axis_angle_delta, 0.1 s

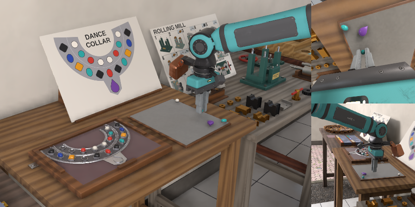R 658 -19 864, 0 0 -100, 34 94 0, 12. Camera 255 1126 1450, 40 -81 -43, -89 -45 1

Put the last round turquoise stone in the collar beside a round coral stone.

position: 2.0 3.1 1.7; rotation: -0.72 -0.69 0.05 0.1; gripper: 0.0
